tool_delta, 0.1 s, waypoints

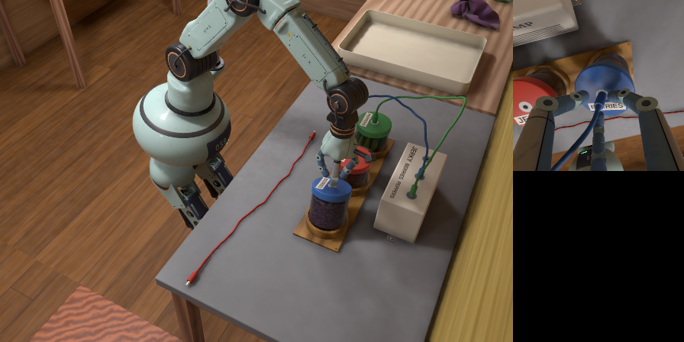R 208 953 912, -2 100 -6, -95 -4 -31, 33, tips 0 -24 146, 21 12 146, -21 12 147. Base. Camera 1106, 0 71 70, 100 0 0

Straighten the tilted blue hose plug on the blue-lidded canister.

R500500500500500500498t500502500i498499500m502498500 B500500500
